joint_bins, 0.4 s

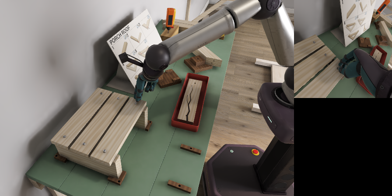R joints 2 42 24 72 135 -67 -53, 672 52 151, 25 25 -93, 3 -97 -25, 0, tips 15 38 124, 24 54 125, 6 52 125, -10 41 62, -22 40 56. Torso joints 603. Base. Camera 608 679 721, 3 -74 -67, -100 -5 0

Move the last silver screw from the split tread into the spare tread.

104 160 119 72 116 67 101 0 128 128 128 128 128 128 128 128 128 128 128 128 128 128 128 128 128 128 128
